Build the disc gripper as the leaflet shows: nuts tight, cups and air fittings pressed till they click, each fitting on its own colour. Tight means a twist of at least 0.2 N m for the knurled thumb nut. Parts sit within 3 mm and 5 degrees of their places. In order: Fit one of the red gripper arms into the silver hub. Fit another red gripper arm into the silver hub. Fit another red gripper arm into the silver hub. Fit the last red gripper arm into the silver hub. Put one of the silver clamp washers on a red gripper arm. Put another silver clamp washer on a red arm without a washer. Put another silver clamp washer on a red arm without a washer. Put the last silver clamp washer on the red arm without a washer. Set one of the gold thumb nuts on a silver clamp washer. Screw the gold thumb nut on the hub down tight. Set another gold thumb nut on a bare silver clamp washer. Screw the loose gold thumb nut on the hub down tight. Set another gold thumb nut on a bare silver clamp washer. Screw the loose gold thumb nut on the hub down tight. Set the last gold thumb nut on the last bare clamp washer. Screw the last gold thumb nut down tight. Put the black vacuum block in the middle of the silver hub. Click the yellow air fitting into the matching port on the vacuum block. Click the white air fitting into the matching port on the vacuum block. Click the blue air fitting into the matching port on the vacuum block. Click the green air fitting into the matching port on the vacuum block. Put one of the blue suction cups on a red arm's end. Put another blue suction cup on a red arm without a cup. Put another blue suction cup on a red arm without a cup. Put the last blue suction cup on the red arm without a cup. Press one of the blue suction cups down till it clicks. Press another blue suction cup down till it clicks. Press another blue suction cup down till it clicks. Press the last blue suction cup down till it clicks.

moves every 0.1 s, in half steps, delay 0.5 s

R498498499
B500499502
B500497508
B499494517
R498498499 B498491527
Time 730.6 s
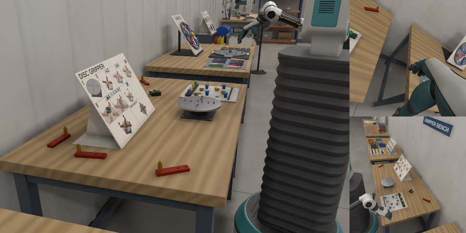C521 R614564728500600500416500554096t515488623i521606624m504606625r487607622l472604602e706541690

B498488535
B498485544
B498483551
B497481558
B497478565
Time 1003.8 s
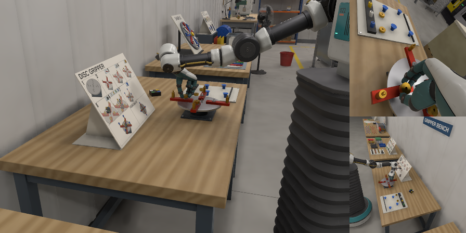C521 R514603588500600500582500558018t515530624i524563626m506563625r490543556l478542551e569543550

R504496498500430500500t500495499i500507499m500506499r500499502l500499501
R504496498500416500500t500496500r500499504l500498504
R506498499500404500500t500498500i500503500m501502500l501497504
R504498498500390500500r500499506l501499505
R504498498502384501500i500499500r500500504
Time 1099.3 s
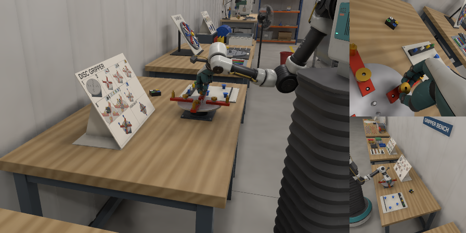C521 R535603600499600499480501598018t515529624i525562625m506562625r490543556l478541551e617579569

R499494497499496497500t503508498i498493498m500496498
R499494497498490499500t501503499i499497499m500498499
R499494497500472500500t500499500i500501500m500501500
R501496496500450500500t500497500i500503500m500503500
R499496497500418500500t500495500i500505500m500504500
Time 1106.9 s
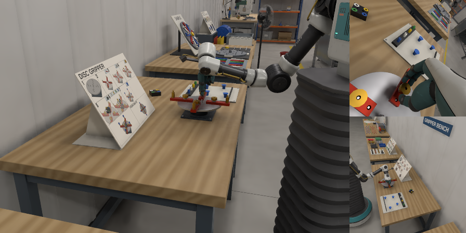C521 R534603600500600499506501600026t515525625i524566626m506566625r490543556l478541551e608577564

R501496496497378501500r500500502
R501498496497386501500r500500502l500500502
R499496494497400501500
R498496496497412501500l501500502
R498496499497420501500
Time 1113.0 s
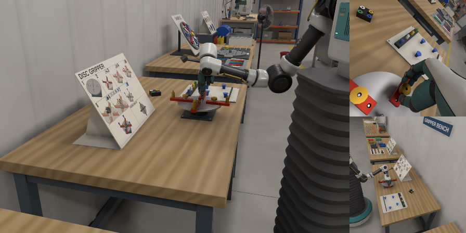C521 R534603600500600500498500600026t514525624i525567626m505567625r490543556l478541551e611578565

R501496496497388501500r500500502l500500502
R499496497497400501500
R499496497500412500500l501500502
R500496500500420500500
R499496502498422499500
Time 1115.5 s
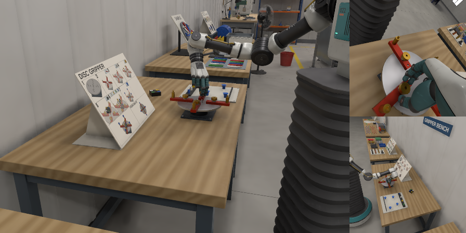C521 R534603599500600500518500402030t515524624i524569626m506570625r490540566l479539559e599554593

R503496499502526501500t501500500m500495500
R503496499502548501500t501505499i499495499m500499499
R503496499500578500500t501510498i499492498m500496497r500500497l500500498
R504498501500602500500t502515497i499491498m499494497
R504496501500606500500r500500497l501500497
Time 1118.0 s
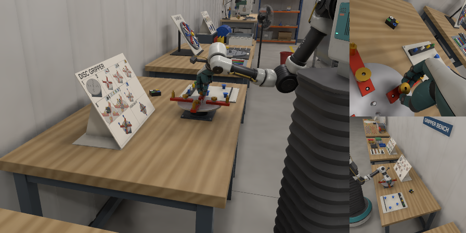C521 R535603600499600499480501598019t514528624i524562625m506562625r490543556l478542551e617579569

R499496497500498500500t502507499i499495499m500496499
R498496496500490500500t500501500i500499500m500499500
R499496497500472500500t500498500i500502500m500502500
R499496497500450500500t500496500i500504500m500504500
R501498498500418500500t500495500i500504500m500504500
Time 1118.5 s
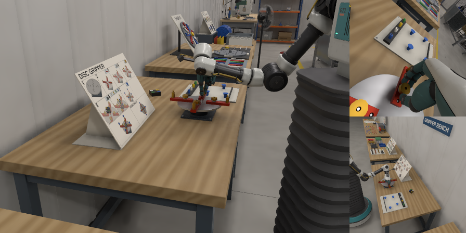C521 R535603600500600500530500596019t514528624i524562625m506562625r490543556l478542551e604575562

R501496498500392500500t500498500i500503500m500503500
R504496498502376501500
R504494498501372503500t501501500i500503500m500502500r500498502l500499501
R504496498499368502500r500498506l500499503
R501496498500370500500m501502500r500500505
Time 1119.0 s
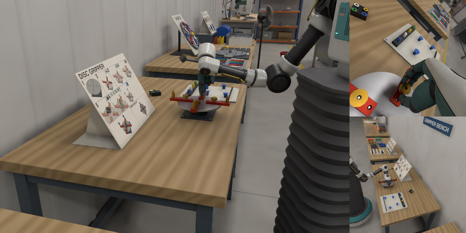C521 R534603599500600499506501600025t514525624i524565626m505565625r490543556l478542551e608577564

R501496496498380499500r500500503l501499505
R501496496497390501500r500500502
R501496496497400501500r500500502l500500503
R499496497497412501500r500500502l500500502
R498496499497420501500r500500502
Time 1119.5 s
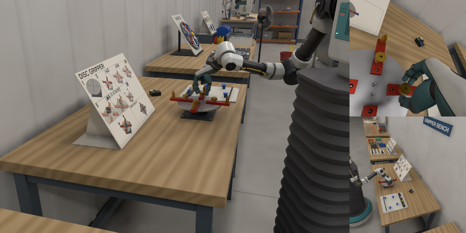C521 R534603600501600500416500555030t514524624i524570626m506569626r490540560l478541553e632574586

R497496501499422502500r500500502
R499496502500422500500r500500502l501500501
R500496500498420499500
R501496498498414499500r500499501l501499501
R499496497500404500500
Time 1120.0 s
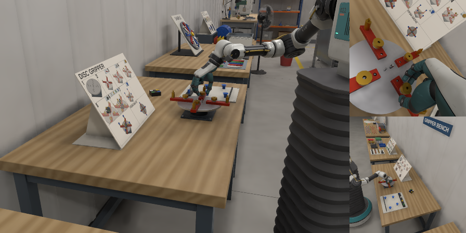C521 R535603599501600500404501471030t514524624i524570626m506570625r490541563l478540558e637550612

R499496497500394500500
R499496497500392500500
R502498497501400498500
R502496497501432498500
hold
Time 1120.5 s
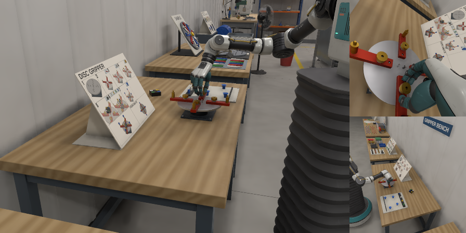C521 R535603600500600500444501417030t514524624i524570626m506570625r490540566l479539560e626550610

hold
hold
R504496498501500498500
hold
hold
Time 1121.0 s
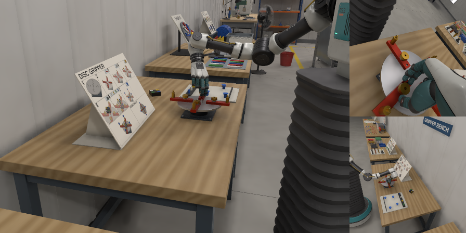C521 R534603599499600499516499401030t514524624i524570626m506570625r490540566l479539560e601555594

R501496498502500501500t501504501i499493500m500495500
R503496499
Rt500505500i500492499m500495500
Rt500506500m500494500
R503496499500502500500t500501500i500498500
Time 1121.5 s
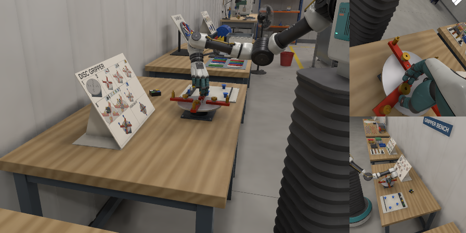C521 R534603599500600500517500401030t514524624i524570626m506570625r490540566l479539560e599555593

R501496498500508500500t501503499i499497499m500499499
R503498499502526501500t501509497i499494498m500497498r500500499l500500499
R503498499502550501500t501512497i499493498m500496498r500500497l500500497
R503496499500580500500t501511497l501500497
R503496499499600502500t503512497i498492498m499495498r500500497
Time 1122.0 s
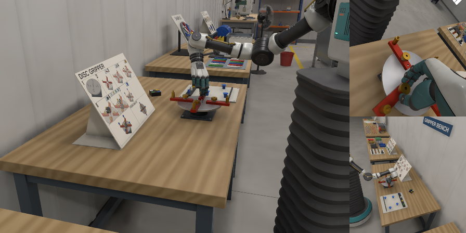C521 R534603599500600500517500401020t515528625i525564626m506563626r490540566l479539560e599555593

R503496499499604502500t503513496i498491497m499494497r500500497l501501497
R504496498499598502500t503514496i498490497
R502496497499594502500r500500497l500500498
R501496496502586501500r500501497l500500498
R501496496501582503500l500500498
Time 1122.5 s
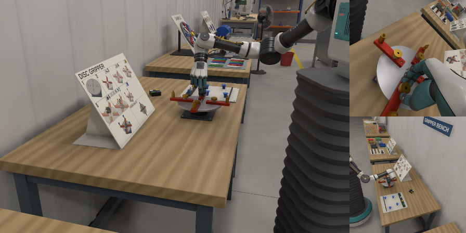C521 R534603600501600501477501403018t514530624i525564626m507563625r490540563l479539557e609555600

R501496496499580502500
R501496496499584502500t504513496r500501498l500501499
R501496496500590500500
R501496496502594501500
R499496497502606501500m500494498r500501499l500501499
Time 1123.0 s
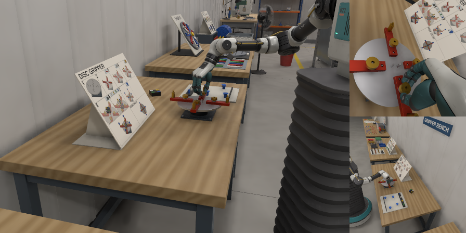C521 R534603600501600501415502448018t513530624i525563626m506562625r490540559l479540553e632548613

R499496497502620501500
R499496497501628498500
R499496497501630498500
R499496497501630498500
R499496497503630499500
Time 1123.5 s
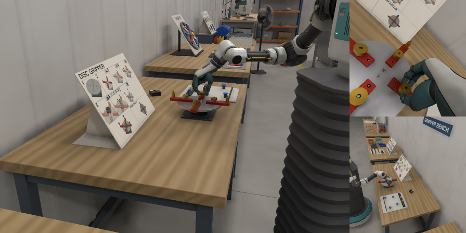C521 R534603600501600500402501519018t513530624i525563626m506562625r490541557l478541552e639558606

R501496496501620498500t504515496m500496498r499501499
R501494496501604498500
R501494496501566498500
R499494497501532498500
hold
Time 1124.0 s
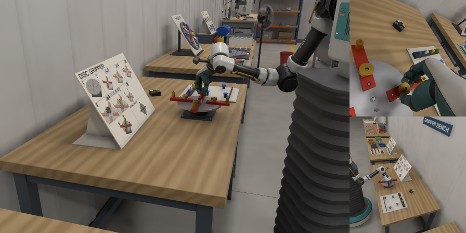C521 R534603600500600498469501595018t514529624i525563626m506561625r490542556l478541551e622579573

hold
R499494497500496500500t504512497i498492498m500496499
R499496497500490500500t502504499i499497499m500499499
R499496497500472500500t500499500i500501500m500501500
R499496497500450500500t500497500i500503500m500503500
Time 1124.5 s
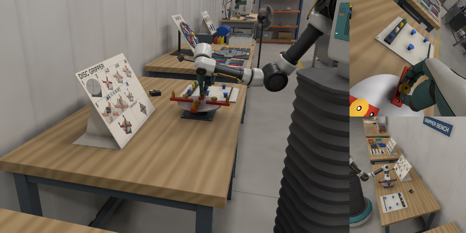C521 R534603600500600499529501596018t514529624i525563626m506562625r489543556l478541551e604576563

R501496498500418500500t500495500i500504500m500505500
R501496498500390500500t501495500i500506500m500505500r500499502l501498502
R503496499500376500500t501498500i500504500m500504500r500498506l501498506
R504496498502372501500r500499505l500500504
R502496497500370500500r500499503l500500503
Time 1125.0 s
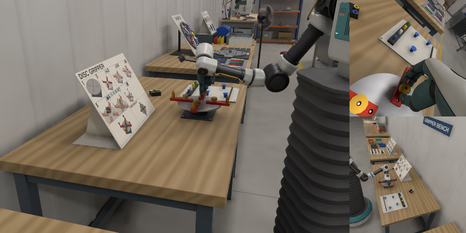C521 R534603600500600499517501598021t514528624i524564626m506563625r489543556l478541551e606576563

R502498497499372502500r501498503l500500502
R501496496497382501500r501498503
R502498494497390501500m501500500r500499503l500500502
R501496496497400501500
R501496498497408501500l501500501
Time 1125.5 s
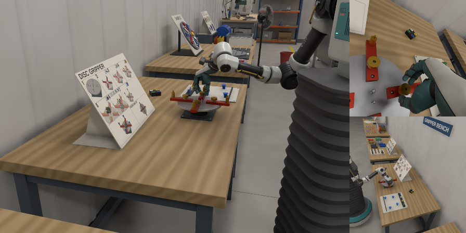C521 R534603600501600501430500571031t514524624i524570626m506570625r490541561l478540556e627578579

R499496502498416499500r500501501l501500501
R497496501500420500500r500501501
R500496500500418500500r500501501l500499501
R500496500498418499500
R500496500498414499500
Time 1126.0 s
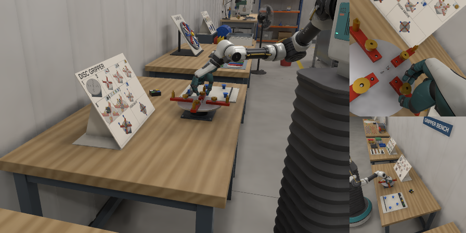C521 R535603599501600501401501484030t514524624i524570626m507570625r490539565l478540558e638554609

R499498497498404499500
R501498496500396500500i499500499
R501498496500394500500
R502496497501402498500
R502494497501434498500
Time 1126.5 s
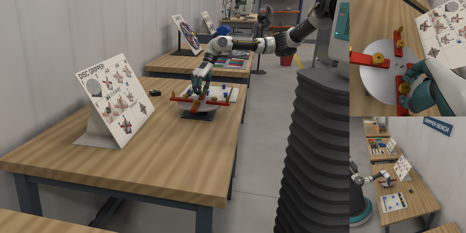C521 R534603600501600501434501424030t514524624i524570626m507570625r490540566l479539560e629549612

R502494497501470498500
hold
R506498499
hold
Rt501504500i500497500m500496500
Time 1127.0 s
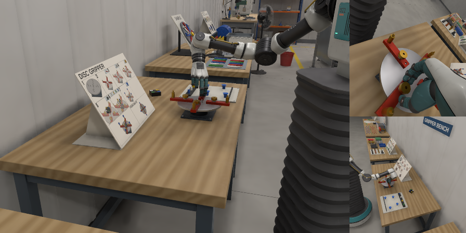C521 R534603600499600500512500401030t514524624i523570625m507570625r490540566l479539560e604555596

R503496499501502498500
Rt500504500i500497500m500495500
R506496499501502498500t500499500i500497500m500495500
R504496498500504500500i500497500m500495500
R504496498500506500500i500497500m499500500
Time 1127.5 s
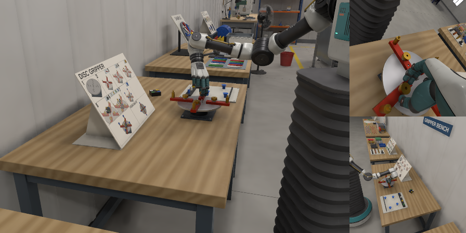C521 R534603599499600500518500402030t514524624i523570625m507570625r490540566l479539560e599555593

R503496499500516500500i500497501
R503498499500534500500i500497500
R503498499502560501500i500495500
R503498502502588501500t501510498i499495498m500495498r500500499l500500499
R503496499502604501500t502522494i498490497m500489496r500500497l501500497
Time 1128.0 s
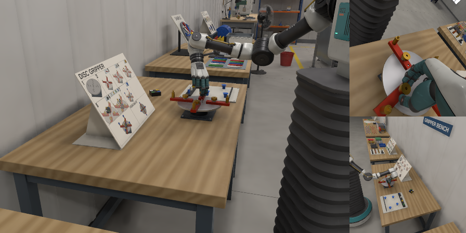C521 R534603599500600500516500401023t515526624i523565625m507563626r490540566l479539560e600555593

R502496501499604502500t503530489i497486494m500484493
R501496498499598502500t503526490i497485494r500500497l501501497
R501496498499588502500r500500497l501501497
R499496497501582503500
R499494497501578503500r500500497l500500498
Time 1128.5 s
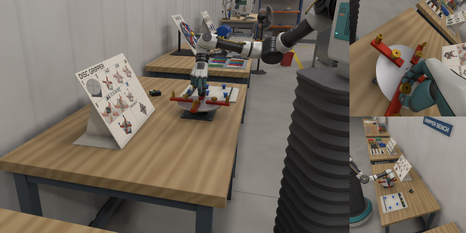C521 R535604600501600501469502405019t515529624i524563626m506565625r490540565l478539559e612555602

R499494497501580503500t503522491i498486495m499486494l500500498
R501494498501580503500t502516495i498489497m499489496r500501497l500500498
R501494498500584500500l500501498
R500496500500594500500r500501498
R500496500502608501500i498489496r500501498
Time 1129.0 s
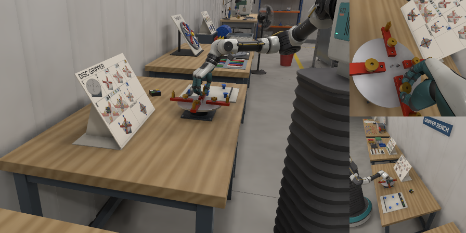C521 R535604600501600500412501453017t515531623i524563625m506564625r490540561l479540555e633547614

R500494500503616499500t502517494l500501499
R502494501503618499500
R502494501501616498500t503520493i497488496m500489495r499502499
R503494502503616499500t505523491i497487495m500487494
R503494502503608499500t506526490i497486495m500486494
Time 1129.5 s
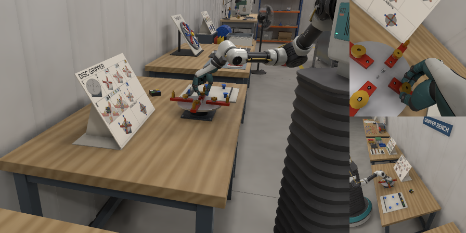C521 R535604599500600498403501525017t515531624i524563626m505563625r490541557l479541552e639559605

R504494501503592499500
R507494500501556498500t510526490
R506494499501524498500t512527489
hold
hold
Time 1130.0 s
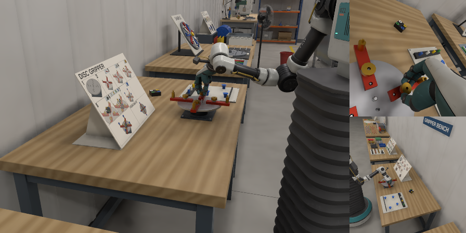C521 R534604599499600498467501594016t511531623i525561625m505563625r490543556l478542551e622579574

Rt512526489i495485494m500490495
R500494500500518500500
R500496500500550500500
R498494499500560500500t513527489i497483493m500491496
R499494497500538500500
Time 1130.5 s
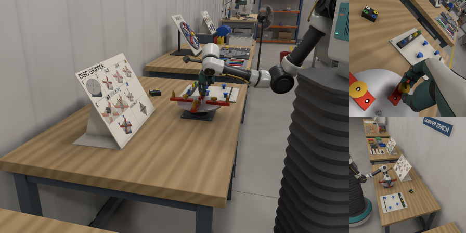C521 R535604600500600500500500600014t510531623i526562625m505560624r490543556l478542551e612578565

R501494498500514500500t516527489
R501494498
Rt518527489
Rt514521493i497488496m500494497
Rt505507499i499496499m500498499
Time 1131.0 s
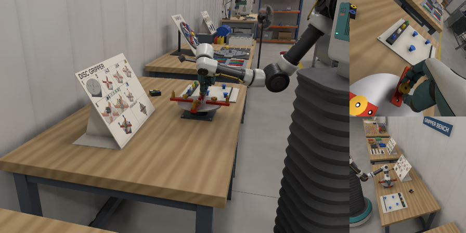C521 R535604600500600500527500596014t508531623i524562625m505560624r490543556l478542551e606576563

Rt500499500i500501500m500501500
Rt500497500i500503500m500503500
R499494497500500500500t501495500i500505500m500504500
R495484489501494503500t505484501i499517500m500518501r500498504l500499504
R489472483504486505500t506477501i499522500m501525501r500499504l500499503
R484456502511480509500t505483501i499516500m501519501r500498507l501498506
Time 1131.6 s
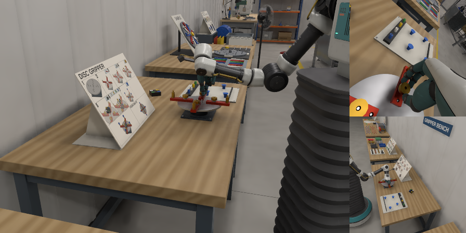C521 R535603600500600500529500596016t508530623i526562625m505561624r490543556l478542551e604576562

R482448531517476511500t503492500i499507500r500499504l500499503
R486456572518482509500r500500503l500500503
R492472603517488504500t501500500r500500502l500500502
R502486619512496501500r500500502
R507492623507500497500r500500502
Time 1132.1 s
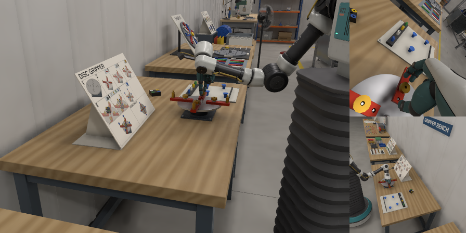C521 R533600598497600501524499597057t512511624i525583626m505582625r490542559l478541554e604576561

R515496618499506497500r500500502l501500501
R520500614493508496500
R526514594483510493500r500499501
R530524573477510492500
R522520539483508493500
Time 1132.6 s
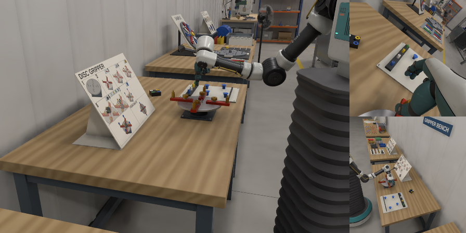C521 R530593620492599513513488598064t515507624i524586626m506587626r490541564l478539558e606573574

R510506514492504497500
hold
hold
hold
B500499501
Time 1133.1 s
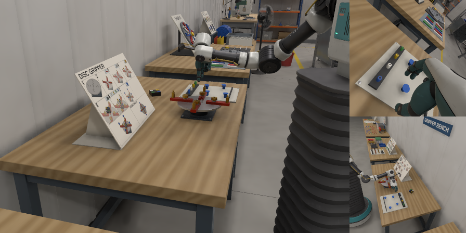C521 R535597644499600501520499598064t515507624i524586626m506587626r490540566l479539559e607563590

B498496504
B496491509
B494486515
B492481519
B490477524
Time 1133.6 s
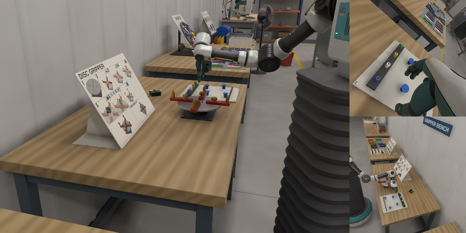C521 R535598644499600500521501598064t515507624i524586626m506587626r490540566l479539559e606561592

B489472528
B487468532
B486465535
B485463538
B485461540
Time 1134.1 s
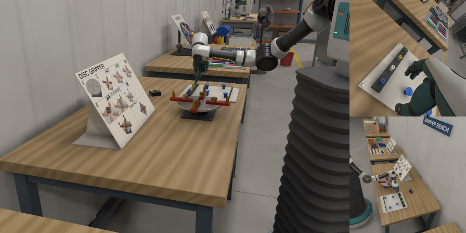C521 R531598646499600500516500599064t515507624i524586626m506587626r490540566l479539559e604561595

B484459541
B484458542
B483458543
B483457544
B483458543
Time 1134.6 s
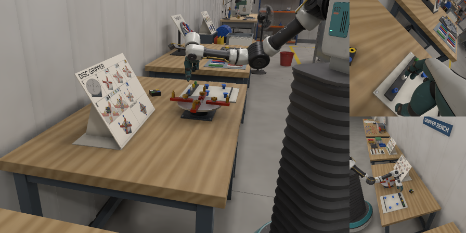C521 R518598648499600500504500600064t515507624i524586626m506587626r490540566l479539559e598561607

B484459541
B485461539
B486464536
B487467534
B488471530
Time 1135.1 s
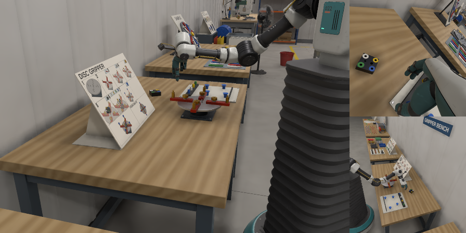C521 R503598649499600499488500599064t515507624i524586626m506587626r490540566l479539559e588561620

B490475525
B491480521
B493484517
B495488512
B497493506
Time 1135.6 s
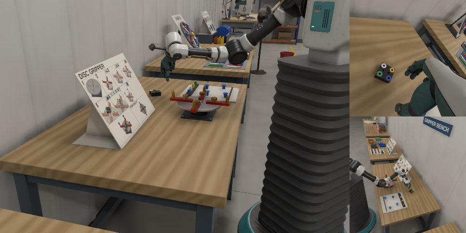C521 R489598647500600499475501597064t515507624i524586626m506587626r490540566l479539559e577561631

hold
hold
hold
hold
hold
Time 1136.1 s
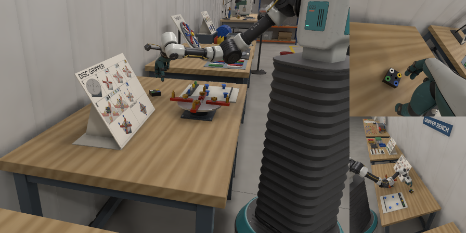C521 R483598646500600499469500595064t515507624i524586626m506587626r490540566l479539559e571561636

hold
hold
hold
R486492524
R468496551500498500500
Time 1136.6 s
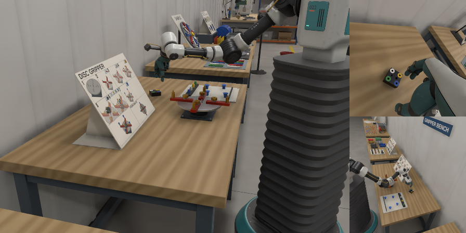C521 R483598646500600499469500595064t515507624i524586626m506587626r490540566l479539559e571561636

R463524562500496500500
R469560549502494501500
R483578529502494501500
R493570510
R503542499
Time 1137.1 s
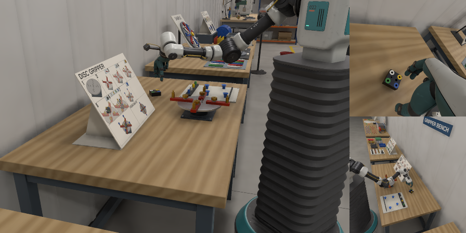C521 R481597649500600500469500595064t515507624i524586626m506587626r490540566l479539559e570561636

hold
hold
hold
R504510501
R506522499
